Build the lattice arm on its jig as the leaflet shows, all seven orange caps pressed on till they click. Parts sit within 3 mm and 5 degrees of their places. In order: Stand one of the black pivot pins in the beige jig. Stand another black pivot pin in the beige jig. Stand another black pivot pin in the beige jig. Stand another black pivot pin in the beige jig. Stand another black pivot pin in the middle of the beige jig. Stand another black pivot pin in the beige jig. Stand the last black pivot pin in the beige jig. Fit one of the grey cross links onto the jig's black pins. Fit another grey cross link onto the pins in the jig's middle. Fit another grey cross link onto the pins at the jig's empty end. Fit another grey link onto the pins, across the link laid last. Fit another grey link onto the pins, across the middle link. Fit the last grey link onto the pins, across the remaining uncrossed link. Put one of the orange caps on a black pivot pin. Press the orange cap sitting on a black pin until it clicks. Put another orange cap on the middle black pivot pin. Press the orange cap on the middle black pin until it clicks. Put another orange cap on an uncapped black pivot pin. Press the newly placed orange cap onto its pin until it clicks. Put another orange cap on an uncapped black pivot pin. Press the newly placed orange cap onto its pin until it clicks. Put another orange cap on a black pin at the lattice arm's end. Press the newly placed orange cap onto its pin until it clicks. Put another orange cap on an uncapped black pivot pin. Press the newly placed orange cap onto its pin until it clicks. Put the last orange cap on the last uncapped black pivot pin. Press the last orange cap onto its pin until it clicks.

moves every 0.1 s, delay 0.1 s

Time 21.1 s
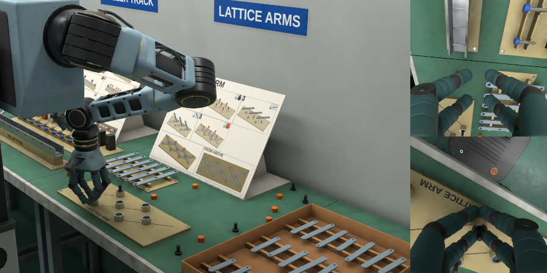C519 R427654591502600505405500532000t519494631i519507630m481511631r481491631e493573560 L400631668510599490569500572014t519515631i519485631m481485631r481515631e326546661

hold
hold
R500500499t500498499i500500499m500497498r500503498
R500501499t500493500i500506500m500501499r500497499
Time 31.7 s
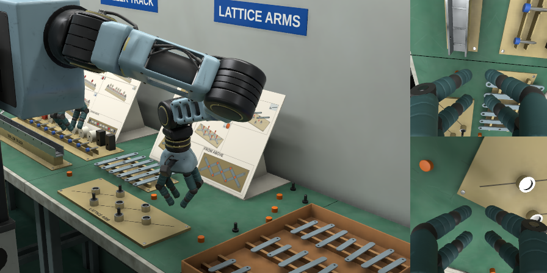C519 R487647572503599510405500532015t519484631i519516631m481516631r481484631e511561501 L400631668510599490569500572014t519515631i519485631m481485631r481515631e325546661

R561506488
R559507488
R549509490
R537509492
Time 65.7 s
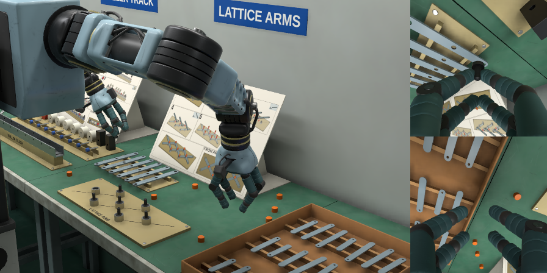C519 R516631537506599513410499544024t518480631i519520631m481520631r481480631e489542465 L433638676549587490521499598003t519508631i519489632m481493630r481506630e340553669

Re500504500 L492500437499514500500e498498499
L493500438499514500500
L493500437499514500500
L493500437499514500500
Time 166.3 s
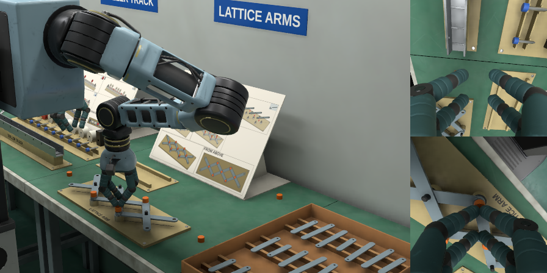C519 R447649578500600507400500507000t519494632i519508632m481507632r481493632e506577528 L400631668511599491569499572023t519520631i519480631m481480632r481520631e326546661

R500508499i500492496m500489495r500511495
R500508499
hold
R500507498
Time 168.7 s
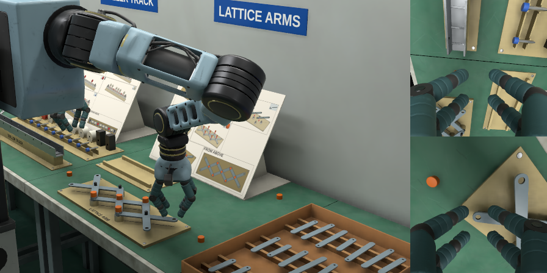C519 R485649561500600507400500507022t519481631i519519631m481519631r481481631e509559494 L401631668511599491569499572023t519520631i519480631m481480632r481520631e326546661

R540512479
R529512484
R516508491
hold
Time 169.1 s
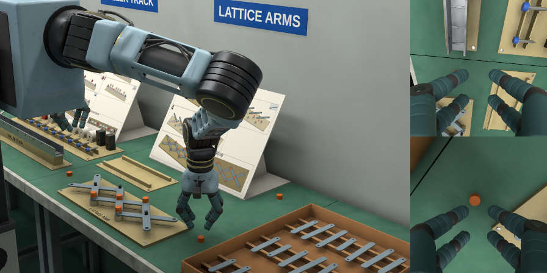C519 R497654555500600507400500507022t519481631i519519631m481519631r481481631e507557488 L401631668510599491569499572023t519520631i519480631m481480632r481520631e326546661

hold
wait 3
R499500500
hold
hold
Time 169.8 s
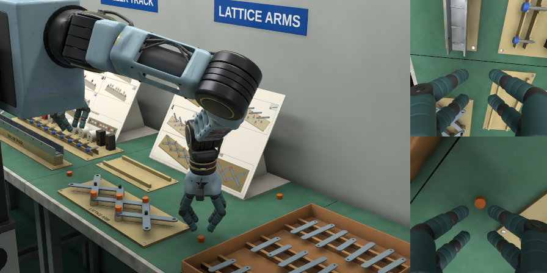C519 R498654555500600507400500507022t519481631i519519631m481519631r481481631e507557488 L401631668510599491569499572023t519520631i519480631m481480632r481520631e326546661

hold
R498506499
R497512499
R497516498
R498515499
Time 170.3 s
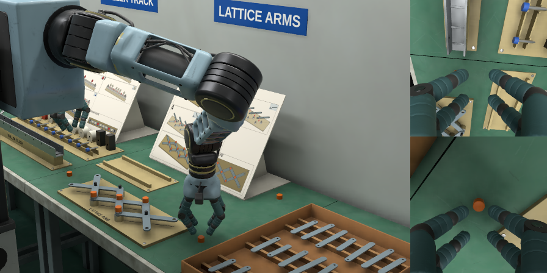C519 R497657555500600506400500507022t519481631i519519631m481519631r481481631e507558489 L401631668510599491569499572023t519520631i519480631m481480632r481520631e326546661

R499510499
hold
hold
Rt500505500i500495500m500495500r500505500
hold
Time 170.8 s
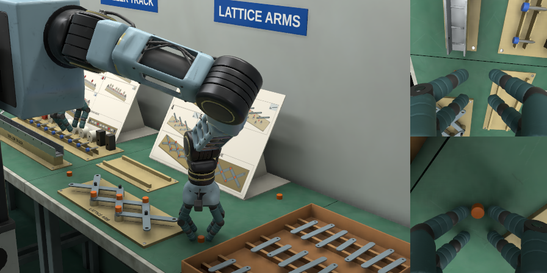C519 R497660555501600507400500507022t519481631i519519631m481519631r481481631e507559491 L401631668510599491569499572023t519520631i519480631m481480632r481520631e326546661

Rt500505500i500495500r500505500
R500500499501500500500t500505500i500495500m500495500r500505500
Rt500501500i500499500m500495500r500505500
Rm500495500r500505500
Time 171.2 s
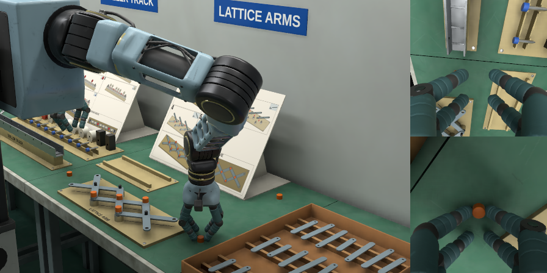C519 R497660555500600507400500507013t519486632i519515632m481512631r481487631e507559490 L401631668510599491569499572023t519520631i519480631m481480632r481520631e326546661

Rm500495500r500505500
Rm500495500r500505500
Rm500495500r500505500
Rt500502499i500497499m500499499r500502499
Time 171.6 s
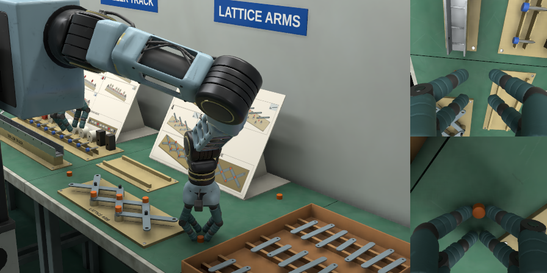C519 R497660555500600507400500507014t519485631i519515631m481508631r481492631e507559490 L401631668510599491569499572023t519520631i519480631m481480632r481520631e326546661

Rt500505498i500492497m500495497r500506497
Rt500508497i500487495m500490495r500510495
R500499500t500509497i500485494m500488494r500511494
R500489500m500489495
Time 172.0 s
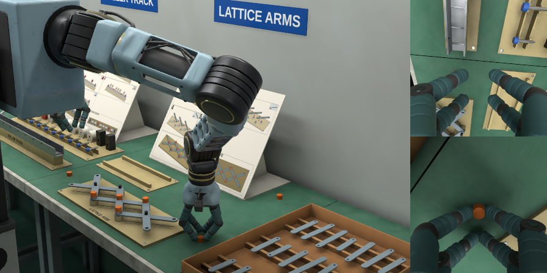C519 R497660555500600507400500507011t519487631i519514631m481506630r481494630e507559490 L401631668510599491569499572023t519520631i519480631m481480632r481520631e326546661

R497478502
R483474510
R466477519e507501515
R454481527
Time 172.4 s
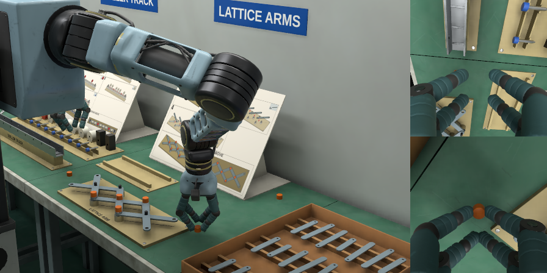C519 R492652558501600507400500507011t519487631i519514631m481506630r481494630e508558490 L401631668510599491569499572023t519520631i519480631m481480632r481520631e326547661

R449485531
R448487532
R450489530
R457494525
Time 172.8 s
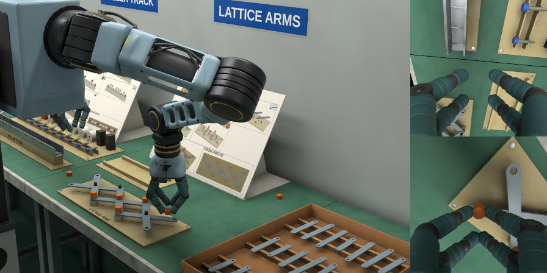C519 R473647569501600507400501507011t519487631i519514631m481506630r481494630e511564505 L401631668510599491569500572023t519520631i519480631m481480632r481520631e326547661

R467499519
R480501511
hold
hold
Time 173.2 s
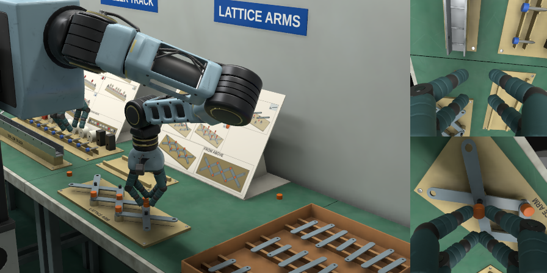C519 R464647574501600507400501507011t519487631i519514631m481506630r481494630e511568514 L400631668510599491569499572023t519520631i519480631m481480632r481520631e325547661

hold
hold
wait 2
R500500498
hold
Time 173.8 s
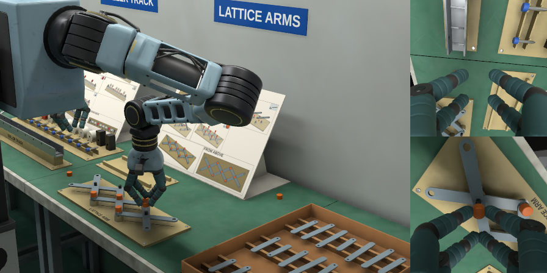C519 R464647574501600507400500507011t519487631i519514631m481506630r481494630e511568514 L400631668510599491569500572023t519520631i519480631m481480632r481520631e325547661

hold
hold
R500500499
R500502499
R500504498
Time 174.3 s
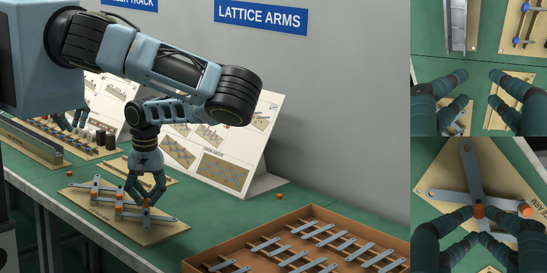C519 R464647574501600507400500507011t519487631i519514631m481506630r481494630e511568514 L401631668510599491569499572023t519520631i519480631m481480632r481520631e325547661

R500506498
R500506498
R500506499
R500506499
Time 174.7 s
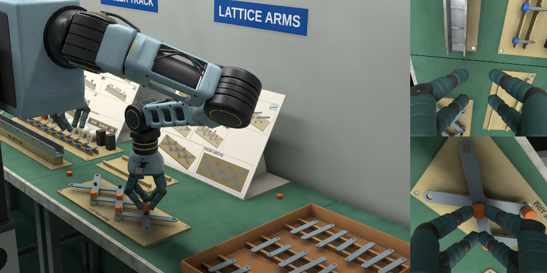C519 R464649573501600507400500507011t519487631i519514631m481506630r481494630e510569514 L401631668510599491569499572023t519520631i519480631m481480632r481520631e325547661

R500507499
R499506499
hold
R499501499
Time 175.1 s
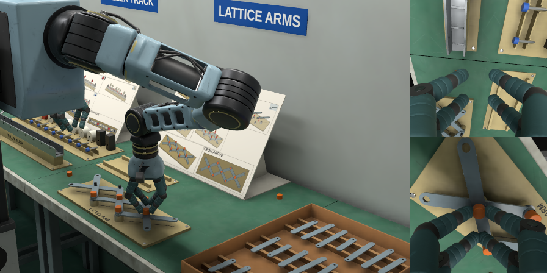C519 R464652573501600507400500507011t519487631i519514631m481506630r481494630e510570514 L401631668510599491569499572023t519520631i519480631m481480632r481520631e325547661

R500500499
hold
hold
R500500499t500505498i500492497m500494497r500506497
R500501499t500501500i500499500m500499500r500501500
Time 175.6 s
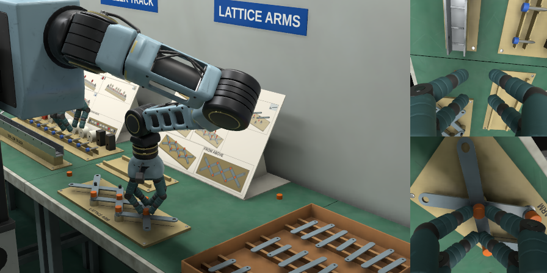C519 R464652573501600507400500507011t519487631i519514631m481506630r481494630e510570514 L401631668510599491569499572023t519520631i519480631m481480632r481520631e325547661

Rt500498500i500502500m500502500r500498500
Rt500496500i500504500m500504500r500496500
R499499499t500495500i500504500m500504500r500496500
R499497499
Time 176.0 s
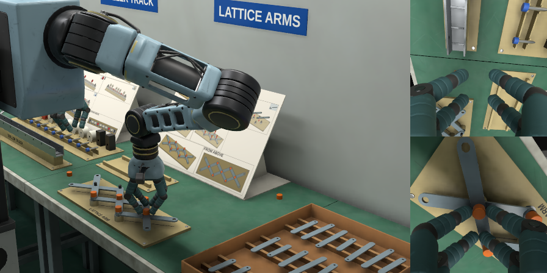C519 R464652573501600507400500507018t519483631i519517631m481509630r481491630e510570514 L401631668510599491569500572023t519520631i519480631m481480632r481520631e325547661

R500493499t500499500i500500499m500507500r500493500
R500491500t500504500i500495500m500497501r500504501
R500492500r500504501
R500495500t500504500m500496500r500504500e502495503
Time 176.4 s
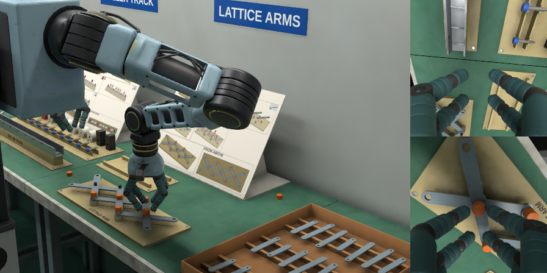C519 R464649574501600507400500507015t519485631i519515631m481510631r481490631e510569514 L401631668510599491569499572023t519520631i519480631m481480632r481520631e325547661

Rt500504500i500495500m500495500r500505500
Rt500504500i500495500m500495500r500504500
Rt500504500i500495500m500496500r500504500
Rt500505500i500495500
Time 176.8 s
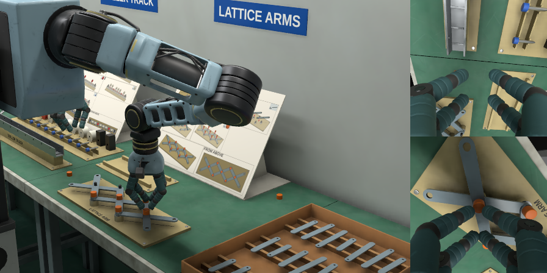C519 R465649574501600507400500507005t519489631i519510631m481507632r481493632e511568515 L401631668510599491569500572023t519520631i519480631m481480632r481520631e326547661

R500502498t500504500i500495500
R500504499t500505500i500495500
R500505499t500501499i500498499m500496498r500505498
R500507499t500503498i500494497m500491496r500510496
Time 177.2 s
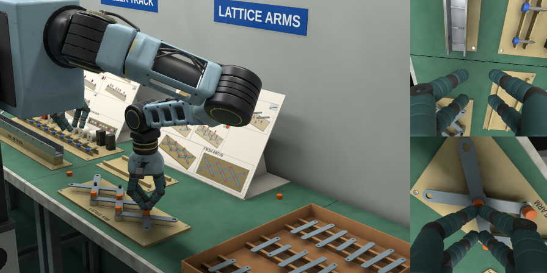C519 R464649574501600507400500507000t519492631i519507631m481507632r481493632e511568515 L400631668511599491569499572023t519520631i519480631m481480632r481520631e326546661

Rt500506496i500489494m500486493r500514493
R500507498500500500500t500508496i500487494m500484492r500515492
Rt500508497
Ri500488495m500485493r500514493
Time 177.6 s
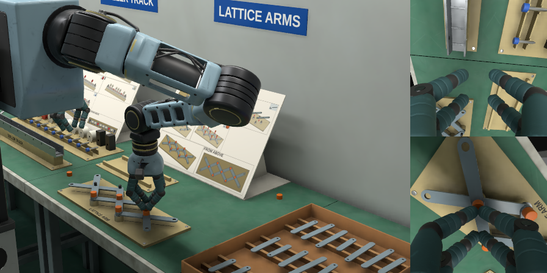C519 R464650574501600507400500507000t519492630i519507630m481506631r481495631e511569515 L400631668511599491569499572023t519520631i519480631m481480632r481520631e326547661

R501503498t500503499i500493497m500492496r500508496
R501499498t500495500i500504499m500504498r500495498
Rt500490501i500511501m500512500r500487500
Rt500489501i500513501m500513500r500487500
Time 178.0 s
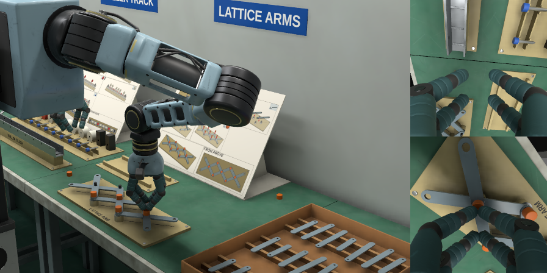C519 R464650574501600506400500507001t519490630i519508630m481507631r481493631e511569515 L400631668510599491569500572023t519520631i519480631m481480632r481520631e326547661

R499499499
Rm500505500
Ri500502500
hold
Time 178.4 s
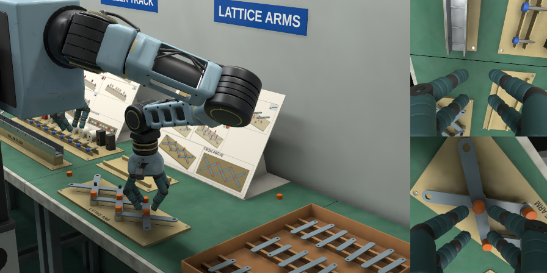C519 R464649574501600507400500507023t519481631i519520631m481519631r481481631e511569515 L400631668510599491569499572023t519520631i519480631m481480632r481520631e325547661

hold
R500488499
R504478500501500500500
R522479504505499500500
R542488509510498499500
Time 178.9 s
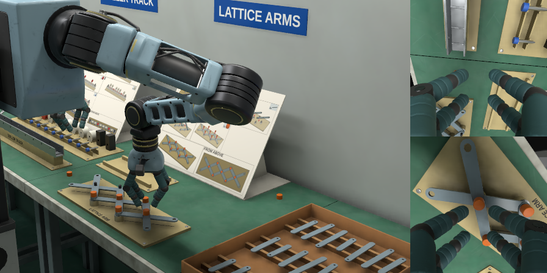C519 R465645574501600508400500507023t519481631i519520631m481519631r481481631e512565512 L401631668510599491569500572023t519520631i519480631m481480632r481520631e326547661

R556497512514497499500
R561502513515497498500
R563504513516498498500
R563504513516498498500
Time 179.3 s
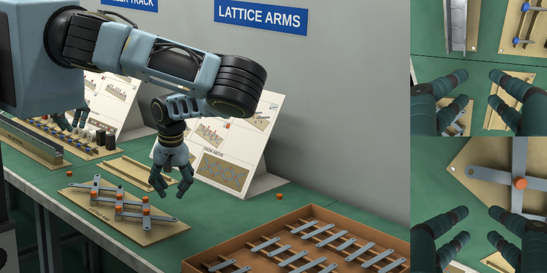C519 R485644580500597524400499503023t519481631i519520631m481519631r481481631e511560500 L401631668510599491569499572023t519520631i519480631m481480632r481520631e325547661

R563504514516497498500
R563504514516497499500
R563505514516497499500e501496500
R563505513516498499500
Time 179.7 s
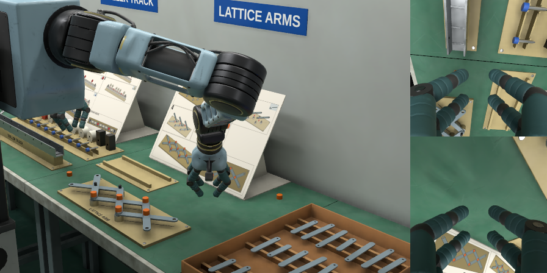C519 R507645587499591542400499499023t519481631i519520631m481519631r481481631e510558497 L401631668511599491569499572023t519520631i519480631m481480632r481520631e325547661

R563505513516498498500
R564504513516499498500
R563505516515499498500
R562505519515499499500
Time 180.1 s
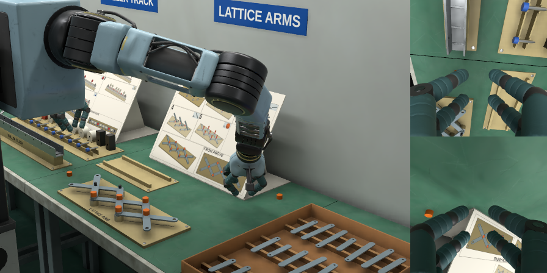C519 R526647592497583556400499496023t519481631i519520631m481519631r481481631e511559499 L401631668510599491569499572023t519520631i519480631m481480632r481520631e325547661

R555506527513498499500
R545507535511499499500
R528509537
R513511532
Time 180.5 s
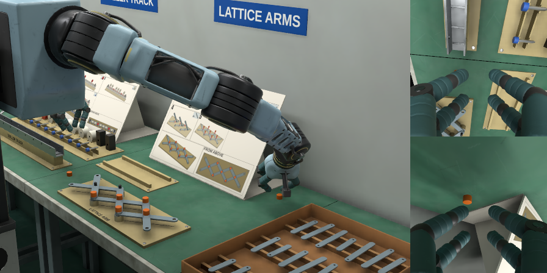C519 R548649605495572569400500493023t519481631i519520631m481519631r481481631e509574516 L401631668510599491569499572023t519520631i519480631m481480632r481520631e325547661

R503508520
hold
hold
hold
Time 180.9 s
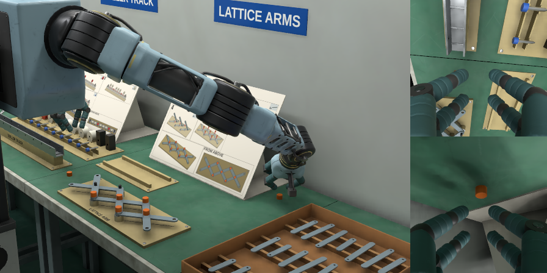C519 R550651612495571570400500493023t519481631i519520631m481519631r481481631e507576522 L401631668510599491569499572023t519520631i519480631m481480632r481520631e325547661

hold
R499500500
hold
R498503499
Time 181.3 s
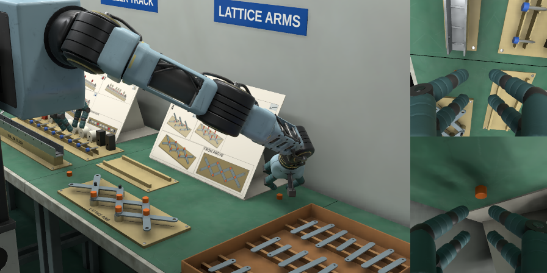C519 R550651612496571570400500494023t519481631i519520631m481519631r481481631e507576522 L401631668510599491569500572023t519520631i519480631m481480632r481520631e325547661

R498509499
R498513499
R498516499501500500500
R498513499
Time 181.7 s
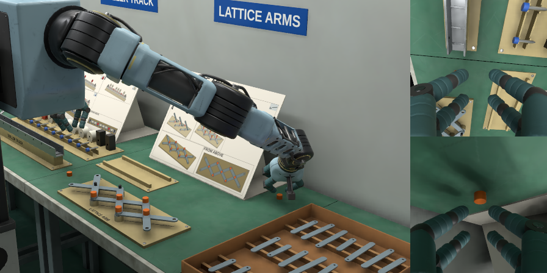C519 R549655612495571570400500493023t519481631i519520631m481519631r481481631e506579525 L401631668510599491569499572023t519520631i519480631m481480632r481520631e325547661

R499508499
R499502499500500500500
R499501499i500499500
Rt500505500i500496500m500495500r500505500
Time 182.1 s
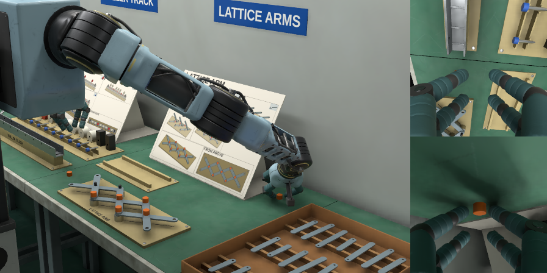C519 R549657612495570571400500494023t518481631i519519631m481519631r481481631e505580526 L400631668511599491569499572023t519520631i519480631m481480632r481520631e325547661

hold
Ri500495500m500495500r500505500
Rt500505500i500495500m500495500r500506500
Rt500505500i500495500m500495500r500505500
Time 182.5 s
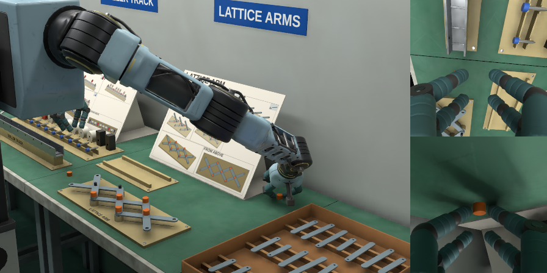C519 R549657612495570571400500493017t518485631i519518631m481514631r481486631e505580526 L400631668511599491569499572023t519520631i519480631m481480632r481520631e325547661

Rt500505500i500494500m500495500r500505500
Rt501500500i500499500m500495500r500506500
Rt500499500m500495500r500506500
Rm500495500r500505500
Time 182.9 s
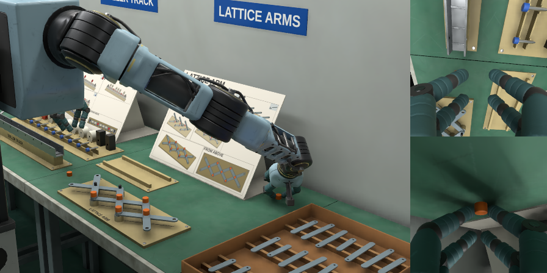C519 R549657612495570571400499493013t518488631i519518632m481509631r481491631e505580526 L400631668511599491569499572023t519520631i519480631m481480632r481520631e325547661

Rt500504499i500493498m500497498r500503498
Rt500507498i500488496m500493496r500507496
Rt500510496i500483494m500488493r500512493
R500495499m500489494
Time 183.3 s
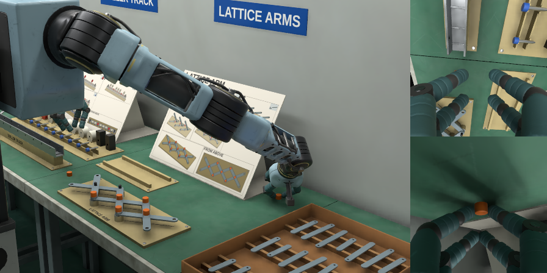C519 R549657612495571571400499493012t518490631i519518631m481506630r481494631e505580526 L400631668511599491569499572023t519520631i519480631m481480632r481520631e325547661

R500484497
R498473489t500507497i500487495m500492496r500509496
R494467475t500506498i500488496m500493497r500507497e511475457
R482471469t500507497i500487495m500491496r500509496
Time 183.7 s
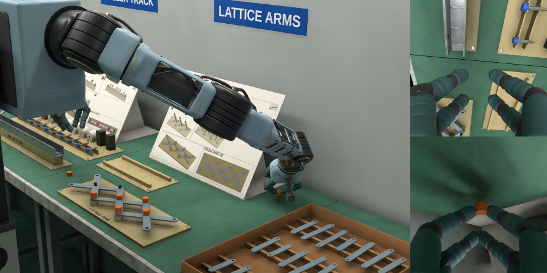C519 R549653611496571571400500494011t518490631i519516631m481506630r481495630e507577521 L401631668510599491569500572023t519520631i519480631m481480632r481520631e325547661

R464481472t500508497i500486495m500490495r500510495
R448491483t500509496i500485494m500489495
R440496494
R437497503e503481487
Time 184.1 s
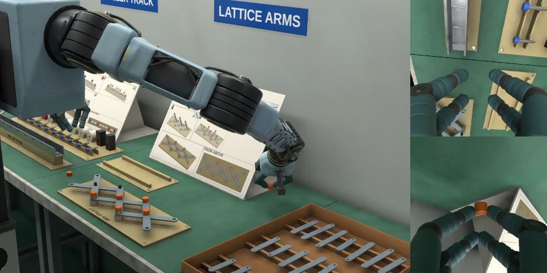C519 R537645601497571570400501494011t518490631i519516631m481506630r481495630e509567502 L401631668510599491569499572023t519520631i519480631m481480632r481520631e325546661

R437497508
R437497508e504487500
R437497508500498502500e497505495
R438496508t500507497i500487495m500491496r500509495
